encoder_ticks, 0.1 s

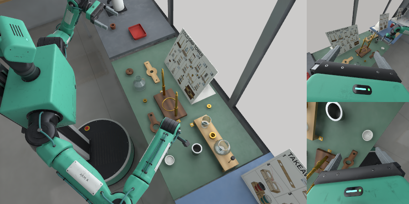R joints 72 51 -80 102 78 -88 -91, 581 -274 174, 1 0 -100, -62 -79 0, 110. L joints -14 57 59 142 -81 74 3, 393 372 484, 76 -50 -40, -54 -84 3, 110. Torso joints 641. Base. Camera 514 -610 1215, 2 50 -87, 98 -18 -8
2864,2624,1138,3207,2930,1048,1009,110,1889,2697,2723,3661,1132,2892,2084,110,641,0,0,2048

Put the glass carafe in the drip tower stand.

2864,2624,1139,3207,2930,1048,1008,110,1890,2696,2720,3660,1134,2888,2079,110,641,0,0,2048
